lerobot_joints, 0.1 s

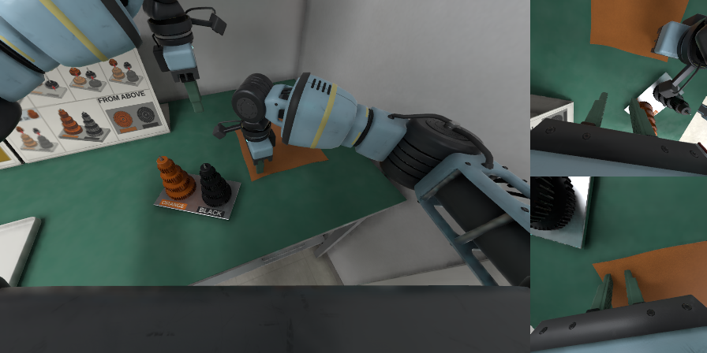R joints 111 6 -82 78 79 -95 -37, 533 20 838, 0 -1 -100, 95 30 0, 22. L joints 129 26 -80 74 93 -105 -23, 599 162 1000, 0 0 -100, -95 -30 0, 39. Torso joints 349. Base. Head 0 54. Camera 207 0 1239, 58 0 -81, 0 -100 0
{"right_j1.pos": 111.2, "right_j2.pos": 6.3, "right_j3.pos": -81.9, "right_j4.pos": 78.2, "right_j5.pos": 78.7, "right_j6.pos": -95.1, "right_j7.pos": -36.9, "right_grip.pos": 20, "left_j1.pos": 129.0, "left_j2.pos": 25.5, "left_j3.pos": -80.0, "left_j4.pos": 74.1, "left_j5.pos": 93.5, "left_j6.pos": -104.7, "left_j7.pos": -22.7, "left_grip.pos": 35, "t1.pos": 348.8, "forward.pos": 0.0, "left.pos": 0.0, "turn_left.pos": 0.0, "pan.pos": -0.1, "tilt.pos": 54.4}

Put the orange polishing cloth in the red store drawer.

{"right_j1.pos": 112.3, "right_j2.pos": 7.3, "right_j3.pos": -80.8, "right_j4.pos": 78.3, "right_j5.pos": 79.4, "right_j6.pos": -95.9, "right_j7.pos": -38.0, "right_grip.pos": 23, "left_j1.pos": 128.4, "left_j2.pos": 24.6, "left_j3.pos": -80.2, "left_j4.pos": 73.9, "left_j5.pos": 93.1, "left_j6.pos": -103.9, "left_j7.pos": -22.1, "left_grip.pos": 35, "t1.pos": 348.8, "forward.pos": -0.2, "left.pos": 0.1, "turn_left.pos": 0.0, "pan.pos": -0.1, "tilt.pos": 54.4}
